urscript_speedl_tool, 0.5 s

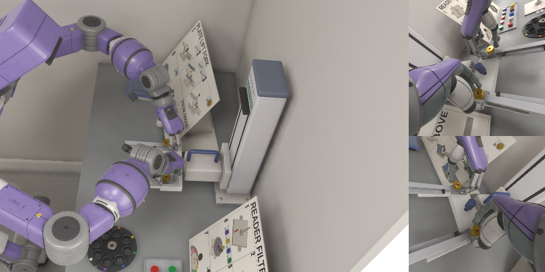R 36 1121 781, 0 100 -1, 69 1 72, 31, tips 14 24 124, 23 70 125, 6 69 125, -10 42 60. L 31 1121 920, 0 100 1, -65 -1 76, 29, tips 15 -25 124, 24 -68 125, 6 -68 125, -10 -42 56. Base. Camera 2026, 10 76 65, 99 -14 0

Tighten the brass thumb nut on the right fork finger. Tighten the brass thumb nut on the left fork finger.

speedl(in_tool([-0.002, 0.001, 0.001, 0.01, -0.02, -1.71]), a=5) # right
rq_move(195) # right
set_thumb([0.002, 0.011, 0.000]) # right
set_index([0.002, -0.008, 0.000]) # right
set_middle([-0.001, -0.008, 0.000]) # right
set_ring([0.000, -0.003, 0.012]) # right
speedl(in_tool([-0.001, 0.001, 0.001, 0.01, 0.01, -1.71]), a=5) # left
rq_move(197) # left
set_thumb([0.000, -0.008, 0.000]) # left
set_index([0.000, 0.006, 0.000]) # left
set_middle([0.000, 0.010, 0.000]) # left
set_ring([0.000, 0.002, 0.013]) # left
set_base([0.000, 0.000, 0.000])
